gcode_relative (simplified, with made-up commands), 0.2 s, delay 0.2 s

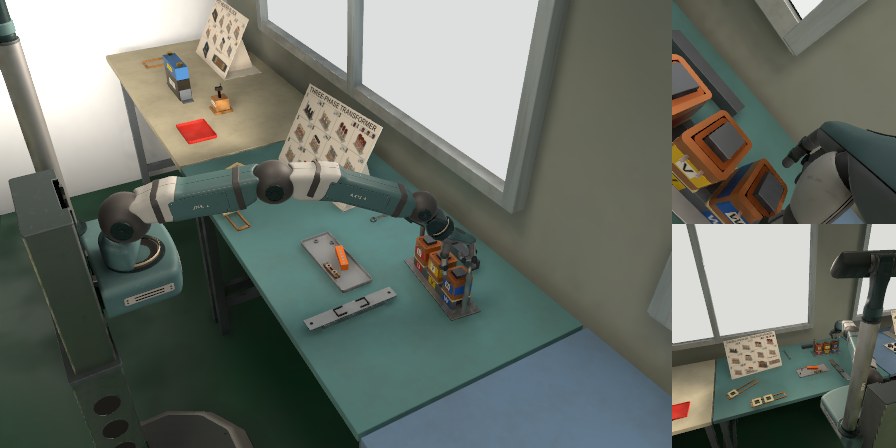R 798 -298 971, -2 -21 -98, 99 -12 1, 46, tips 16 5 125, 15 88 126, 7 44 74. Base. Camera -70 -1201 1994, 39 71 -59, 87 -49 -1

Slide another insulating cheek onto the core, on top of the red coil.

G4 P0
